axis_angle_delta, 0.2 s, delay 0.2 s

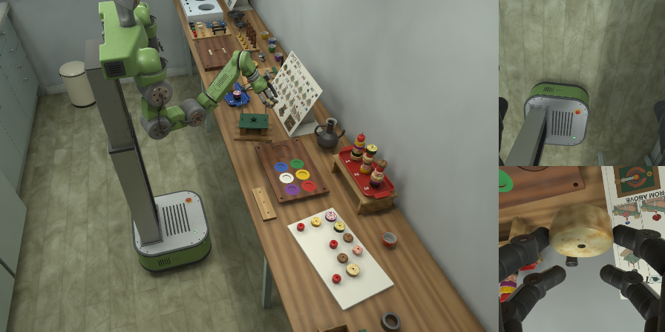R 600 -120 1121, 55 -16 -82, 27 96 0, 45, tips 18 -31 147, 18 31 147, -18 23 145, -18 -22 145. L 95 751 1008, 0 0 -100, 100 10 0, 126, tips 18 74 147, 18 -74 147, -18 -74 147, -18 74 147. Base. Camera 89 -1480 2141, 20 68 -71, 96 -28 0

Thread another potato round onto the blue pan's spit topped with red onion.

right position: 0.0 0.0 0.0; gripper: 3.0; thumb: 0.0 0.6 -0.1; index: 0.0 -0.8 -0.2; middle: 0.0 0.0 0.0; ring: 0.0 0.0 0.0
left position: 0.0 0.0 0.0; rotation: 0.93 0.35 -0.07 0.1
base: -0.7 8.8 0.0
